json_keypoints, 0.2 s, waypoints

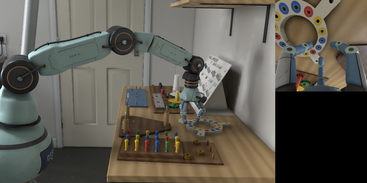R 616 233 42, -1 0 -100, -100 8 0, 55, tips 0 -35 146, 31 18 146, -31 18 146. Base. Camera 350 -990 485, 2 97 -25, 100 -2 2
{"arm": {"points": [616.4, 233.5, 162.3, 653.0, 230.2, 42.1, 578.6, 236.1, 42.5], "thumb": [0.0, -35.2, 146.2], "index": [30.6, 17.8, 146.5], "middle": [-30.6, 17.7, 146.2]}, "base": [0.0, 0.0, 0.000]}

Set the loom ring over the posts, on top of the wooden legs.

{"arm": {"points": [615.4, 233.7, 157.8, 652.7, 230.5, 37.8, 578.1, 236.7, 37.8], "thumb": [0.0, -35.9, 146.1], "index": [31.0, 17.9, 146.5], "middle": [-30.4, 17.4, 146.0]}, "base": [0.1, 0.0, 0.000]}
